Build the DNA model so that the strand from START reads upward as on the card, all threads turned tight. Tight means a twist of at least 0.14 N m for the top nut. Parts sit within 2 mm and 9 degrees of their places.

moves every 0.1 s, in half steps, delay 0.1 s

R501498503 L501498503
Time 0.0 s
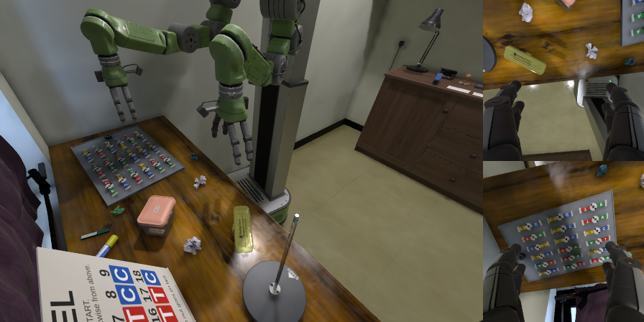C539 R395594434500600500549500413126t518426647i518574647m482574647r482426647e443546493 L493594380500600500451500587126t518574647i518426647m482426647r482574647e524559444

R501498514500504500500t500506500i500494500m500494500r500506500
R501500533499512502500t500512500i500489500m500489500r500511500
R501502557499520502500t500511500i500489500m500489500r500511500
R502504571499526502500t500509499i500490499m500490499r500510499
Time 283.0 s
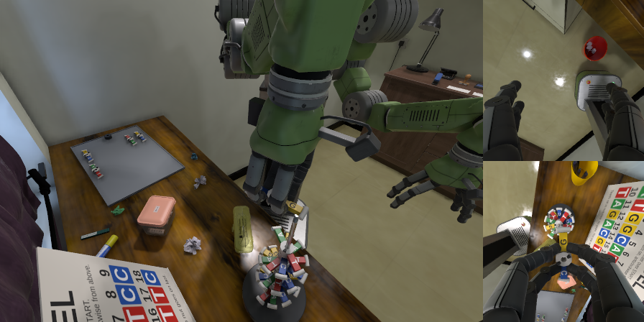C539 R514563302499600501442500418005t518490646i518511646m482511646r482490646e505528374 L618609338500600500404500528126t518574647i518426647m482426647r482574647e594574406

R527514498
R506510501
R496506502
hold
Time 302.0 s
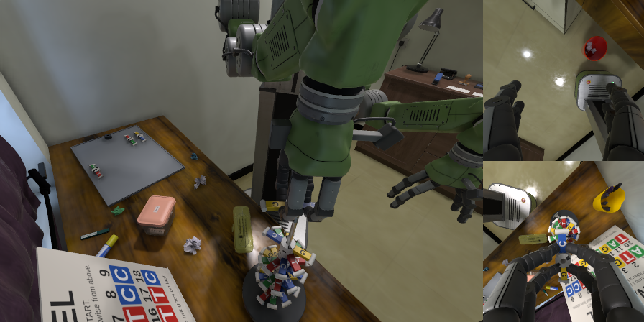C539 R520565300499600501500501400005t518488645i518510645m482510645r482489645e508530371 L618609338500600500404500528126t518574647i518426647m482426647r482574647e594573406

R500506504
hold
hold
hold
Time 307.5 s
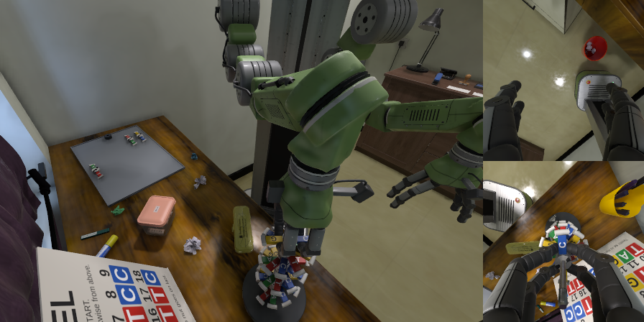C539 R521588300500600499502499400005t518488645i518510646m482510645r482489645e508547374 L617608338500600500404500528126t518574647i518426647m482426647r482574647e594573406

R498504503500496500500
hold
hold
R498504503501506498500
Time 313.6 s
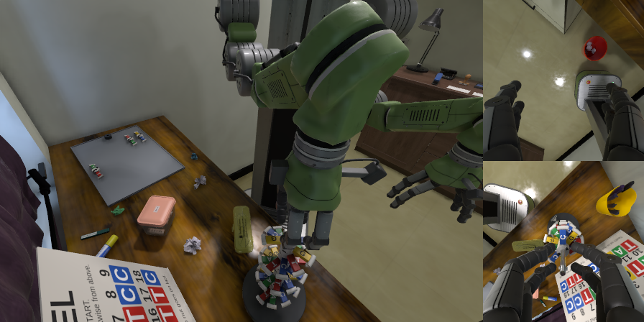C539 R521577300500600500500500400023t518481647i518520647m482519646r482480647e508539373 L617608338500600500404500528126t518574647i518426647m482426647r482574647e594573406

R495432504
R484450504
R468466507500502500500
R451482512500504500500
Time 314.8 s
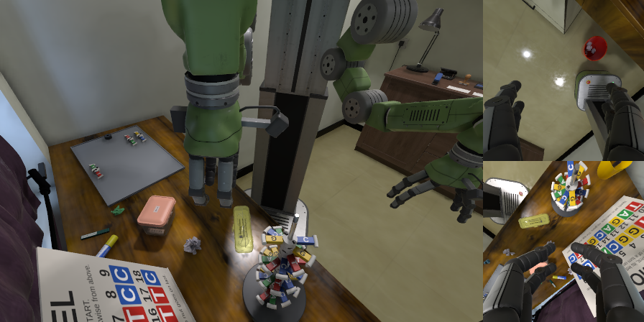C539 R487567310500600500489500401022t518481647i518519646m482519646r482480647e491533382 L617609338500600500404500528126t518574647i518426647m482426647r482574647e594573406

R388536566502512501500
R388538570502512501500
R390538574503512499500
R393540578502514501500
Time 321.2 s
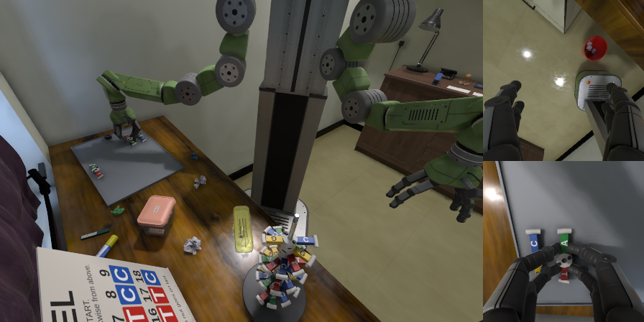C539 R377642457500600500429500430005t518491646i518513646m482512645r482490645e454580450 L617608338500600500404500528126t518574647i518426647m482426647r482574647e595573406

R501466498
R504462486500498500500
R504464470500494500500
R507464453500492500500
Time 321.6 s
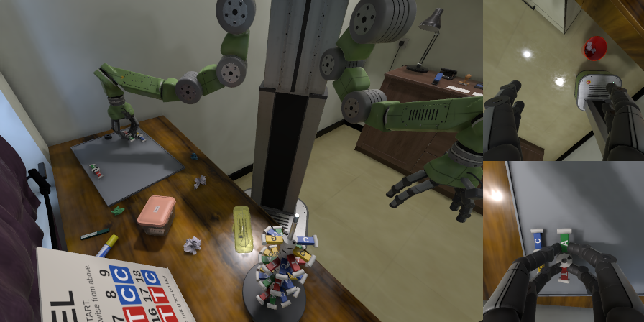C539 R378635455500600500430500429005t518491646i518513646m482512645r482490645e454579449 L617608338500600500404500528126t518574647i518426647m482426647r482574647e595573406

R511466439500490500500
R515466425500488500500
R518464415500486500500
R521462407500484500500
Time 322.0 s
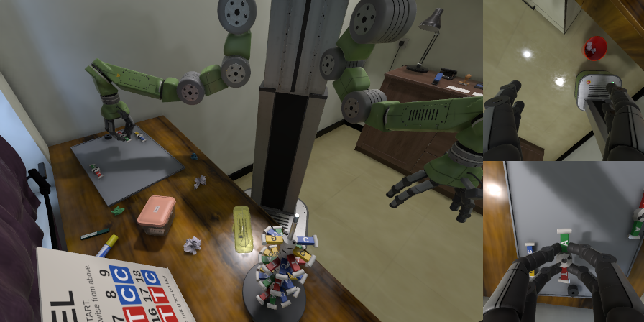C539 R380628441499600501435500424005t518491646i518513646m482512645r482490645e456578445 L617608338500600500404500528126t518574647i518426647m482426647r482574647e595573406

R523462399498482499500
R526458394498482499500
R533456391498480499500
R537454387498480499500
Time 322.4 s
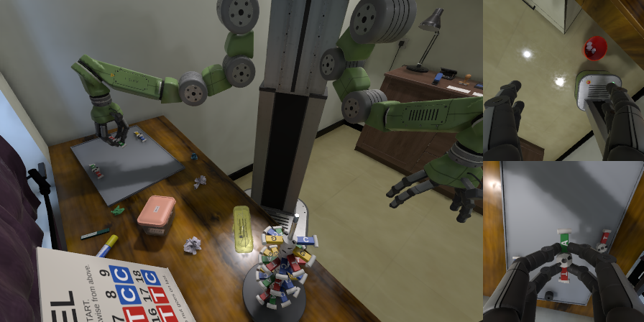C539 R385620419499600501446500416005t518491646i518513646m482512645r482490645e458575437 L617608338500600500404500528126t518574647i518426647m482426647r482574647e595573406

R540452386498478499500
R546450385498478499500
R550450385498476499500
R554450386498476499500
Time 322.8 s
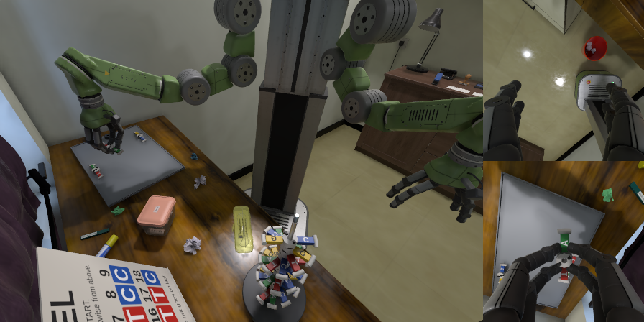C539 R394610394499600500460500408005t518491646i518513646m482512645r482490645e460571429 L617608338500600500404500528126t518574647i518426647m482426647r482574647e595573406

R557450390498476499500
R563450391498476499500
R568450394498474499500
R573448397498474499500
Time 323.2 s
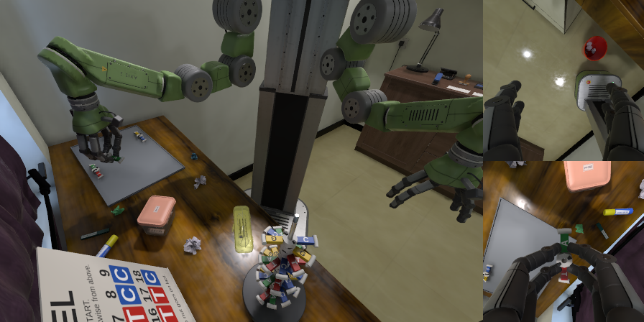C539 R407599371499600500477500403005t518491646i518513646m482512645r482490645e462564419 L617608338500600500404500528126t518574647i518426647m482426647r482574647e595573406

R577450399498474499500
R581452404498474499500
R583452408498476499500
R590452412500476500500
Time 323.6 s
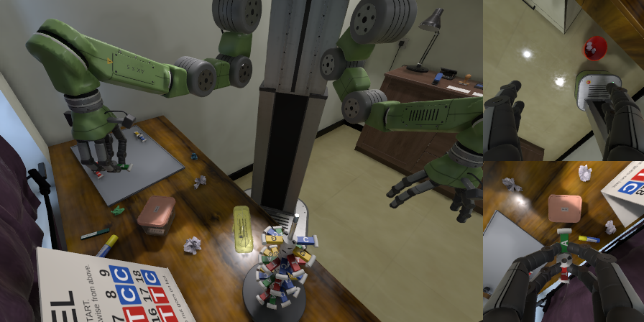C539 R424589349499600500497500400005t518491646i518513646m482512645r482490645e466555408 L617608338500600500404500528126t518574647i518426647m482426647r482574647e594573406

R595452415498474499500
R598452419498474499500
R602454423498476499500
R606456428499476497500
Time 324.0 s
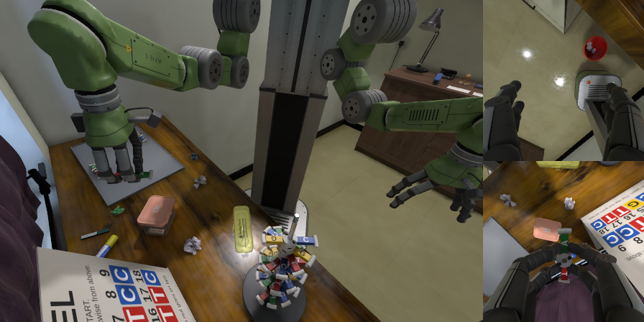C539 R444580331499600500515501401005t518491646i518513646m482512645r482490645e473546398 L617608338500600500404500528126t518574647i518426647m482426647r482574647e594573406

R608456432499476497500
R610458437498478499500
R614460442498478499500
R618462447499478497500
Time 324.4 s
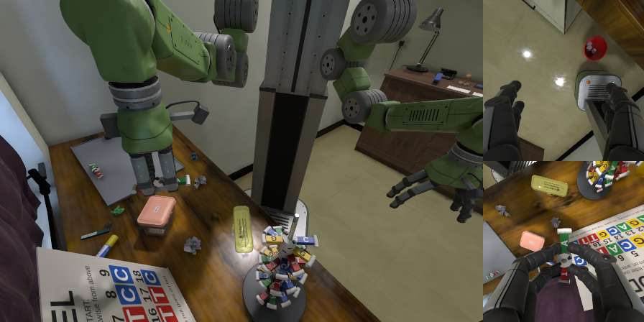C539 R467571316500600501532501405005t518491646i518513646m482512645r482490645e481537388 L617608338500600500404500528126t518574647i518426647m482426647r482574647e594573406

R618464452498480499500
R615468459498482499500
R614474466498482499500
R607484473497484498500
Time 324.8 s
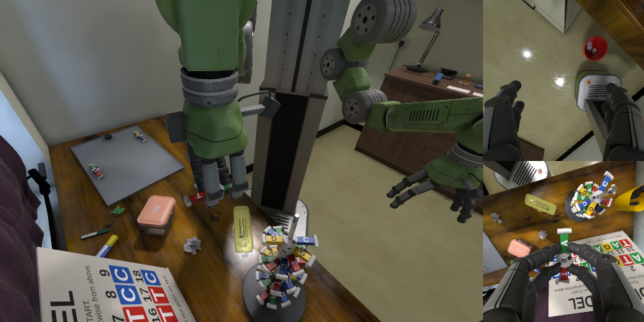C539 R490565307500600501544501410005t518491646i518513646m482512645r482490645e493529379 L617608338500600500404500528126t518574647i518426647m482426647r482574647e594573406

R599494478497486498500
R586502484497486501500
R574506489497488501500
R558510493498492499500
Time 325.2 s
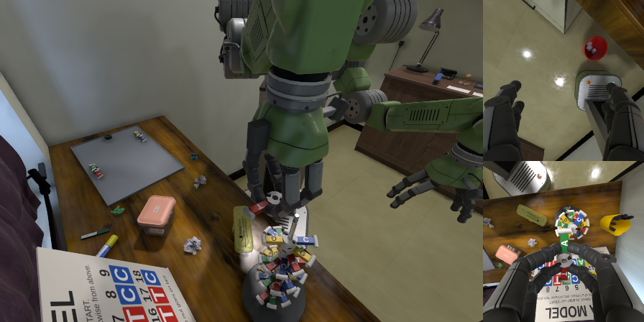C539 R511563302500600501554501416005t518491646i518513646m482512645r482490645e504527373 L618609338500600500404500528126t518574647i518426647m482426647r482574647e594573406

R544512496498494499500
R523510500t500524487i500465478r500532481
R505508503
hold
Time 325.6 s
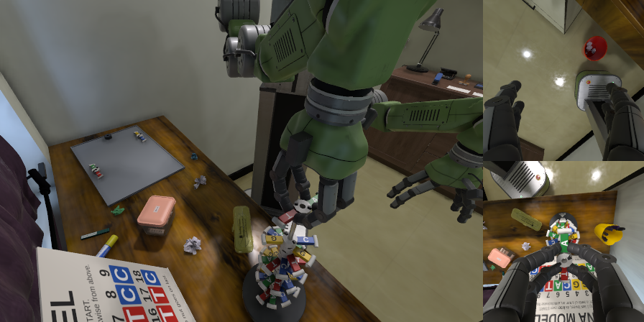C539 R522565300499600500558501418005t518491646i518513646m482512645r482490645e509530372 L618609338500600500404500528126t518574647i518426647m482426647r482574647e594573406

hold
hold
hold
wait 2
R494500506
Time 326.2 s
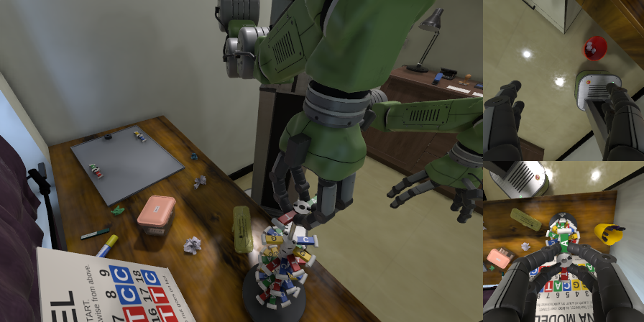C539 R522566300500600500558500418005t518491646i518512646m482512645r482490645e509530372 L617609338500600500404500528126t518574647i518426647m482426647r482574647e594573406

hold
hold
hold
hold
R499500506500498500500
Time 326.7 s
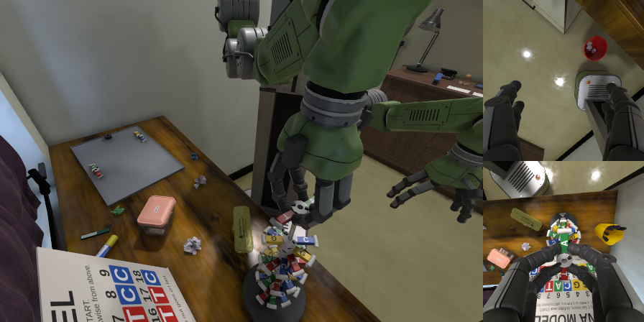C539 R521566300500600500558500418005t518491646i518512646m482512645r482490645e509531372 L617608338500600500404500528126t518574647i518426647m482426647r482574647e594573406

R498504508500496500500
R498508508
R497512505
R498514503
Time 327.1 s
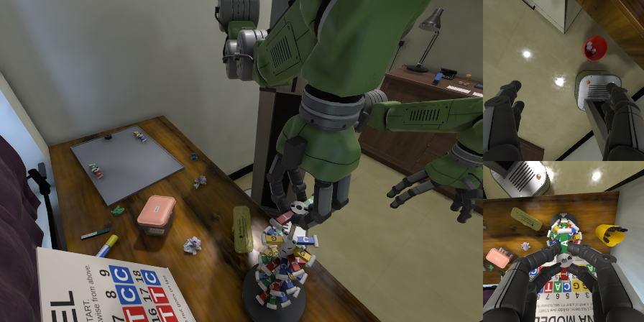C539 R521568301500600500559500419005t518491646i518512646m482512645r482490645e508532373 L617608338500600500404500528126t518574647i518426647m482426647r482574647e594573406

R499514502
R498510503
R498504503
hold
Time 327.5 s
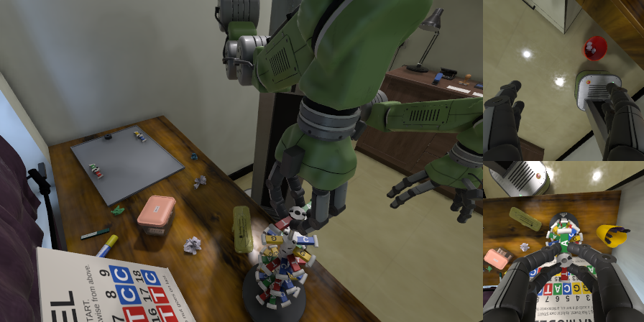C539 R521570301500600500559500419005t518491646i518512646m482512645r482490645e508534373 L617609338500600500404500528126t518574647i518426647m482426647r482574647e594573406

hold
R498508503
R498518503
R498536503
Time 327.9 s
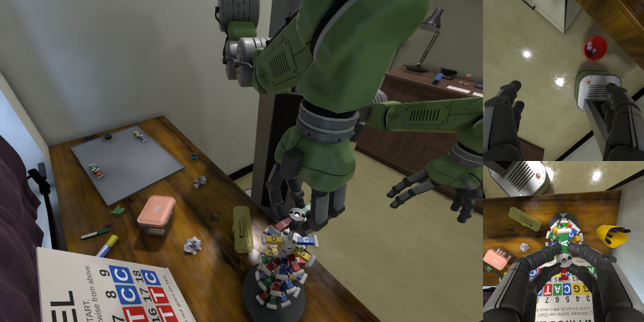C539 R521572301500600500559500419005t518491646i518512646m482512645r482490645e508535373 L617608338500600500404500528126t518574647i518426647m482426647r482574647e594573406

R498548503
R498562503t500525485i500466479r500533479
R499544502
R498528503
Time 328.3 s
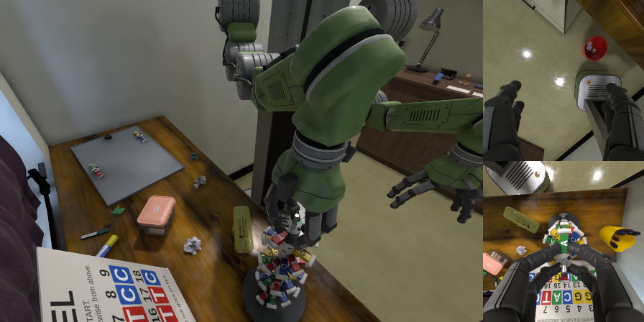C539 R521581301500600501559501419005t519491646i518512646m482511645r482490645e508543373 L618609338500600500404500528126t518574647i518426647m482426647r482574647e594573406

R497514505
hold
hold
hold
R498500503t500513494i500481492m500482492r500518492
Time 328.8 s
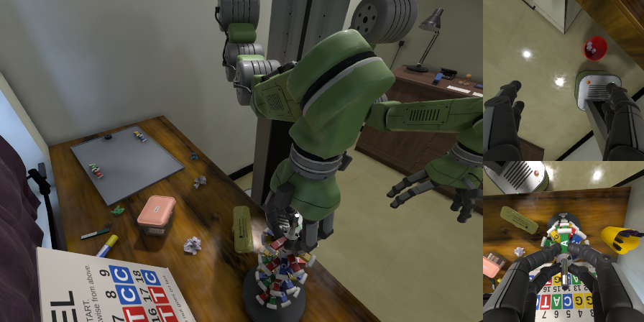C539 R521584301500600500559500419005t519491646i518512646m482511645r482490645e508546373 L618608338500600500404500528126t518574647i518426647m482426647r482574647e594573406

Rt500501500i500499500m500499500r500501500
R498500503500498500500t500499500i500501500m500501500r500499500
Rt500498500i500501500m500501500r500499500
R499500502t500498499i500501499m500501499r500499499
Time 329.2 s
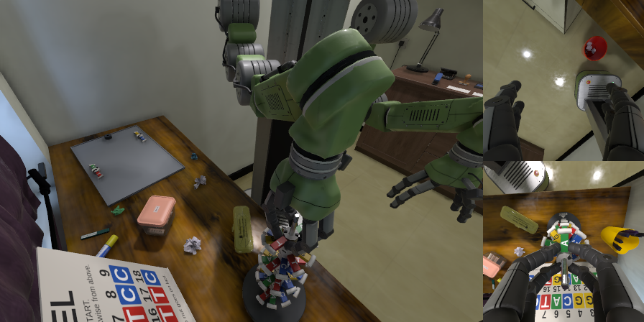C539 R521584301500600500559500420009t519490647i518515646m482514646r482488646e508546373 L617608338500600500404500528126t518574647i518426647m482426647r482574647e594573406

R499498502t500498499i500502499m500502499r500498499
R498490503t500492500i500506500m500506500r500493500
R500480504t500493501i500505501m500506501
R500466504i500502501m500504501r500495501
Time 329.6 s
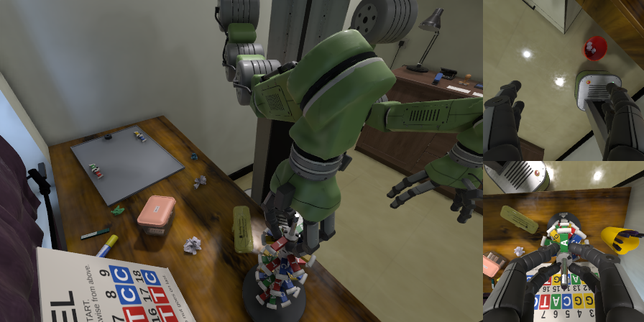C539 R521584301500600500560500420015t519486646i518517646m482516645r482486645e508546373 L617609338500600500404500528126t518574647i518426647m482426647r482574647e594573406

R498454503m500501501
R498440503
R498432503
R498434503
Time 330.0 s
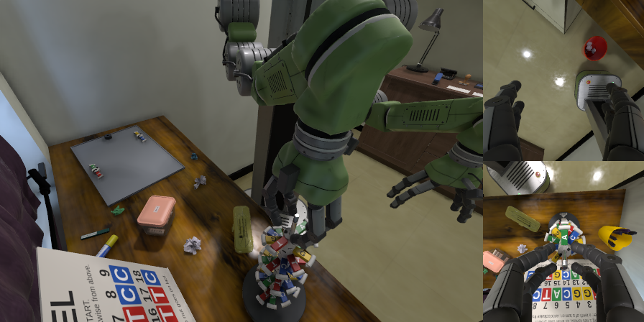C539 R521575301500600500560500420022t519481647i518519647m482520647r482481646e508539373 L617609338500600500404500528126t518574647i518426647m482426647r482574647e594573406

R495442504
R481458508500496500500
R462474512500492500500
R443488517500488500500
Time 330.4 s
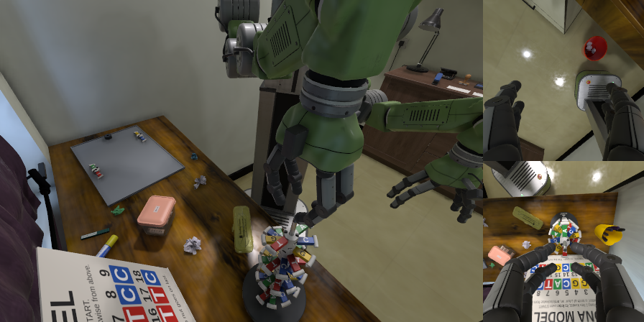C539 R520564301500600500560500420022t519481647i518519647m482520647r482481646e508528373 L618609338500600500404500528126t518574647i518426647m482426647r482574647e594573406

R428500522500486500500
R415512526500482500500
R403522530500478500500
R393528534500476500500
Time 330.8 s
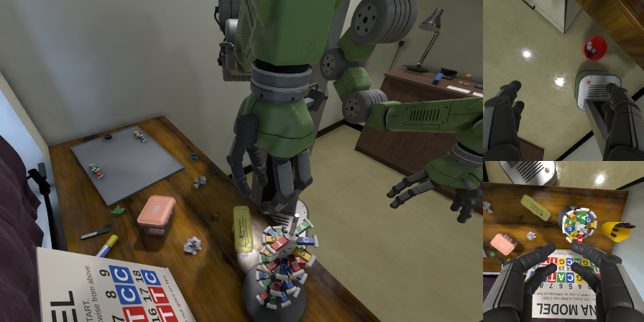C539 R505563305500600499569500427022t519481647i518519647m482520647r482481646e500529377 L617608338500600500404500528126t518574647i518426647m482426647r482574647e594573406

R390534539502474501500
R386540542502472501500
R383546544502470501500
R381548547502468501500
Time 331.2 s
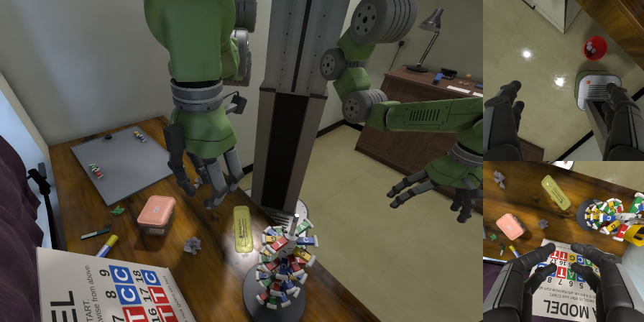C539 R482570312500600499581499442022t519481647i518519647m482520647r482481646e489535385 L617608338500600500404500528126t518574647i518426647m482426647r482574647e595573406

R382550553502466501500
R385550555499466502500
R388550559499464502500
R390552563502464501500
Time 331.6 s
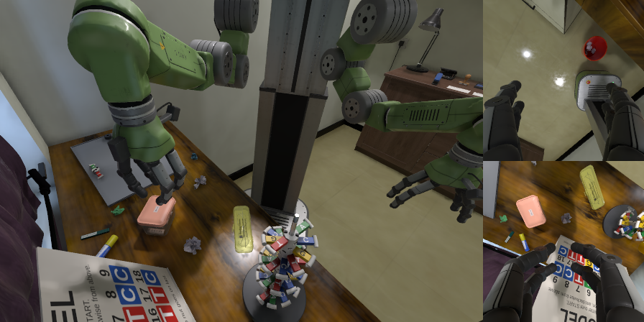C539 R460580321500600499592499461022t519481647i518519647m482520647r482481646e479542393 L617608338500600500404500528126t518574647i518426647m482426647r482574647e595573406

R392552564502464501500
R394552567502464501500
R397552571499464502500
R399554575499462502500
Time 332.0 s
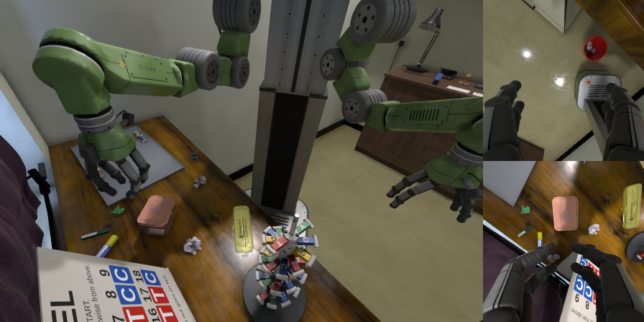C539 R434592335501600500599499490022t519481647i518519647m482520647r482481646e470548401 L617608338500600500404500528126t518574647i518426647m482426647r482574647e595573406

R403554580501462503500
R407552582501464503500
R408552583502464501500
R411552586500466500500
